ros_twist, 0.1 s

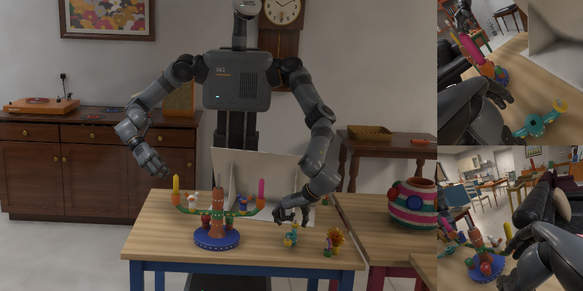R 464 -229 213, -10 72 -69, 99 15 1, 39, tips 17 19 124, 26 75 125, 6 75 125, -13 40 67. L 569 223 97, -19 6 -98, 26 97 1, 62, tips 17 -7 123, 27 -86 125, 6 -86 124, -13 -40 67. Base. Camera 1977 69 754, -96 -7 -28, -8 100 3

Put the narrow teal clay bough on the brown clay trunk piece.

right_twist: {linear: {x: 0.000, y: 0.000, z: 0.000}, angular: {x: 0.00, y: 0.00, z: 0.00}}
right_gripper: {position: 0.039}
right_thumb: {thumb_x: 0.000, thumb_y: 0.000, thumb_z: 0.000}
right_index: {index_x: 0.000, index_y: 0.000, index_z: 0.000}
right_middle: {middle_x: 0.000, middle_y: 0.000, middle_z: 0.000}
right_ring: {ring_x: 0.000, ring_y: 0.000, ring_z: 0.000}
left_twist: {linear: {x: -0.012, y: 0.003, z: -0.036}, angular: {x: 0.00, y: 0.00, z: 0.00}}
left_gripper: {position: 0.062}
left_thumb: {thumb_x: 0.000, thumb_y: 0.000, thumb_z: 0.000}
left_index: {index_x: 0.000, index_y: 0.000, index_z: 0.000}
left_middle: {middle_x: 0.000, middle_y: 0.000, middle_z: 0.000}
left_ring: {ring_x: 0.000, ring_y: 0.000, ring_z: 0.000}
cmd_vel: {linear: {x: 0.000, y: 0.000}, angular: {z: 0.00}}
